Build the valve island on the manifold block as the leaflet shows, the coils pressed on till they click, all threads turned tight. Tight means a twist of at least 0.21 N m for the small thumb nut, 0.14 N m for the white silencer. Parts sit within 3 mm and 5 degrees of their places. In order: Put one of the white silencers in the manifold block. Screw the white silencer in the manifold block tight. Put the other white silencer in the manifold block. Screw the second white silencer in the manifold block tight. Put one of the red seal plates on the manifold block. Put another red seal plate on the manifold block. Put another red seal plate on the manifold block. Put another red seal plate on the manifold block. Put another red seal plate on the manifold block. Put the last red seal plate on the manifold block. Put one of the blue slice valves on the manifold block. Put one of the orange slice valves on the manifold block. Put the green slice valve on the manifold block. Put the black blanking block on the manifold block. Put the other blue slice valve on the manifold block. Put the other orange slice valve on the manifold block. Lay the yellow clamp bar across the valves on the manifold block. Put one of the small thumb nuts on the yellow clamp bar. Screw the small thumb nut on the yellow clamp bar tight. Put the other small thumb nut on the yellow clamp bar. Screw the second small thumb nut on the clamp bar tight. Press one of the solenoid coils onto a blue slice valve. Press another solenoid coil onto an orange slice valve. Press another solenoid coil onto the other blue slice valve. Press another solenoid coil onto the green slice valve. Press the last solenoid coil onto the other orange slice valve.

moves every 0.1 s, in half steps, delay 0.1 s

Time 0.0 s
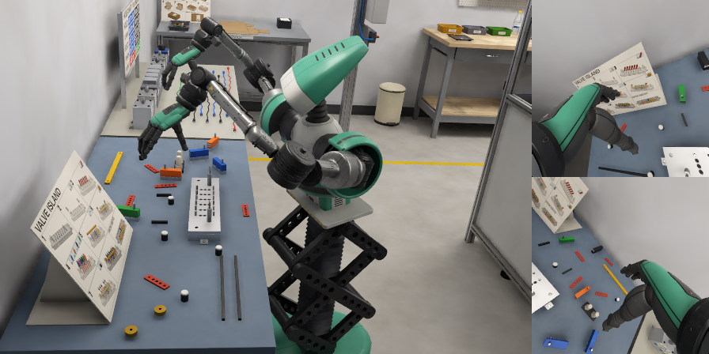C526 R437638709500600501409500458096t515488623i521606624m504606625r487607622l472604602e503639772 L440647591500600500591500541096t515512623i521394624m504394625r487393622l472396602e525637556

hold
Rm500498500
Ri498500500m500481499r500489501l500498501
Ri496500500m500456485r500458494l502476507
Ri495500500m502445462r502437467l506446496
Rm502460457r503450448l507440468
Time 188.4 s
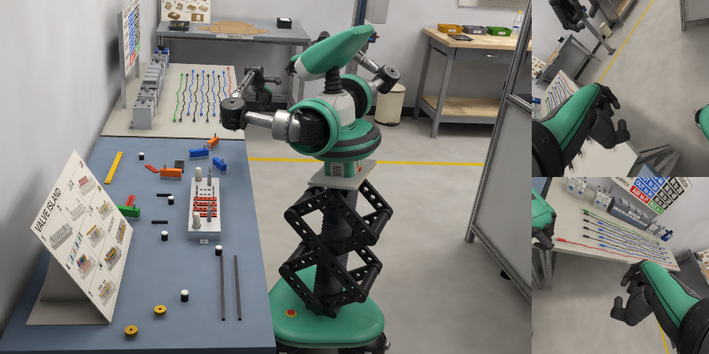C526 R548667862500600500410500544012t517527606i517566608m506543574r490540566l479540559e646653836 L513691814500600500459500409012t517472606i518434608m507456574r490460566l478461560e482661714

L500500497
L488502481500494500500t500504500i499496500
L474504460500486500500
L459506435500478500500
L446506416500472500500
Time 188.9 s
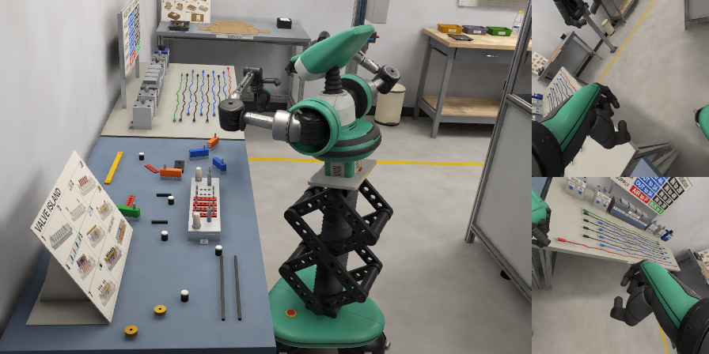C526 R548667862500600500410500544012t517527606i517566608m506543574r490540566l479540559e646653836 L511692811500600500463500407017t517475606i517431608m507456574r490460566l478461560e480662709

L437508402500466500500e476502389
L434510397499464499500e485500383
L434510397499464499500e496500383
L434510397499464499500
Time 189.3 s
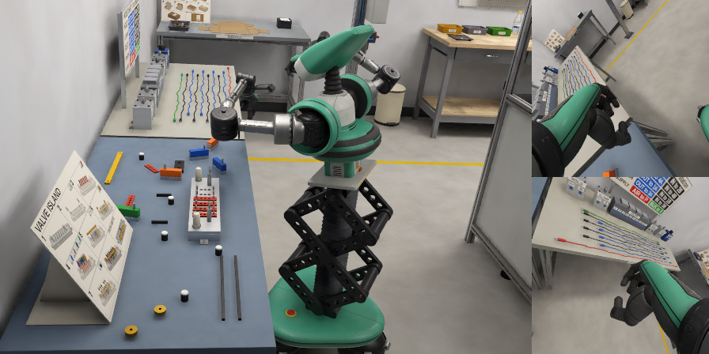C526 R548667862500600500410500544012t517527606i517566608m506543574r490540566l479540559e646653836 L498694792500600501486501401018t517476606i517430608m507456574r490460566l478461560e475663687

L434510397497464500500
L433512396497466500500
L433510396499466499500
L433510396500464500500
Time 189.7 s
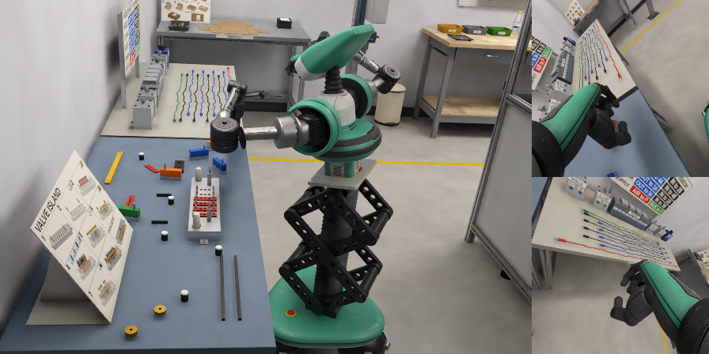C526 R548667862500600500410500544012t517527606i517566608m506543574r490540566l479540559e646653836 L484696770500600500512500401018t517476606i517430608m507456574r490460566l478461560e478664663

L434510397499464501500e545492406
L434510397497464500500e550488413
L434510397499464499500
L433510396499464499500
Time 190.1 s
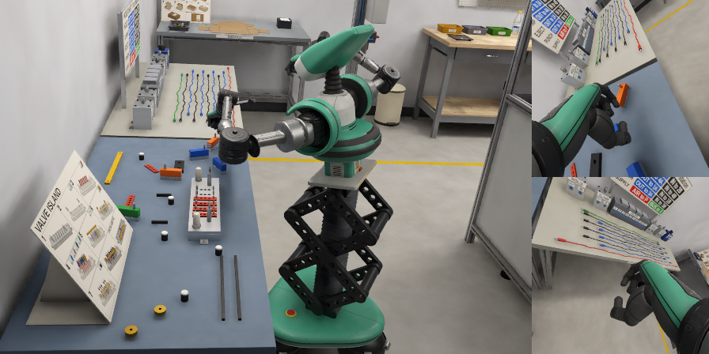C526 R548667862500600500410500544012t517527606i517566608m506543574r490540566l479540559e646653836 L469698748500600501537501407018t517476606i517430608m507456574r490460566l478461560e487663642

L434510397500464500500
L433510398499464501500
L433510398497464500500
L433510398499464499500
